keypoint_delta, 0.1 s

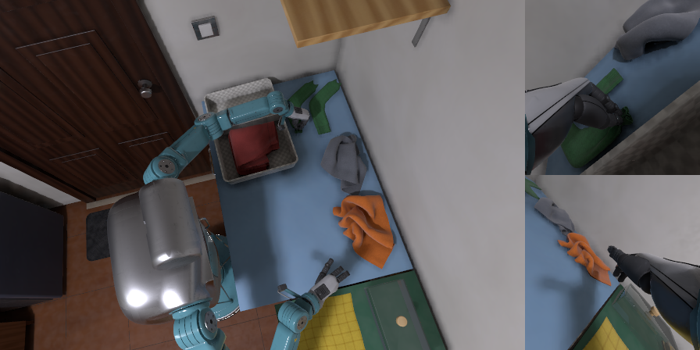R 149 1140 64, 31 93 21, 77 -38 51, 0, tips 64 96 80, 23 81 105, 5 85 111. L 73 1227 718, -5 100 -2, -97 -5 -24, 0, tips 15 -39 126, 22 -52 126, 5 -49 125. Base. Camera 2044, -7 93 37, 100 7 0

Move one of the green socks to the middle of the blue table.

R500500500t500500500i500500500m500500500 L500503500498500499498500499t501484494i498511496m500503498
